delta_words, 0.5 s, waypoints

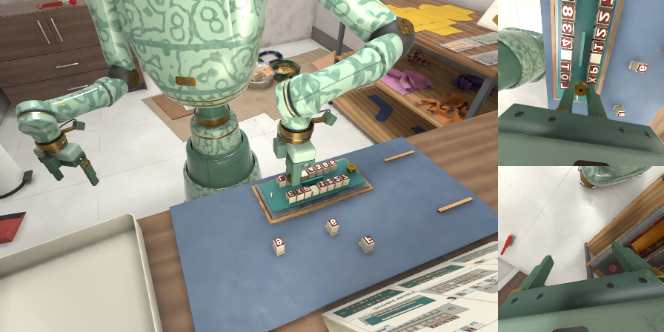R -535 583 594, 0 100 0, 98 0 -22, 110. L 79 495 486, 0 100 1, 24 0 -97, 22. Base. Camera 585, -4 69 73, 100 5 0

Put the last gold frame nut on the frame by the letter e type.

R right 0 tipaway 0 L left 52 down 7 near 13 ccw 21 close 6 B500500500
